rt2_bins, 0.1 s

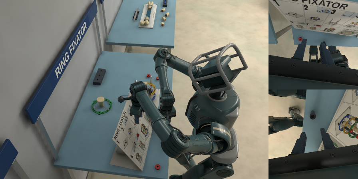R 279 31 122, 1 -1 -100, 90 43 0, 39. L 411 160 302, 0 1 -100, -16 -99 -1, 36. Base. Camera 270 914 1245, 15 -71 -69, -98 -18 -3

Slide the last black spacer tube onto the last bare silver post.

0 126 133 122 128 128 128 165 128 128 128 128 128 128 172 128 128 128
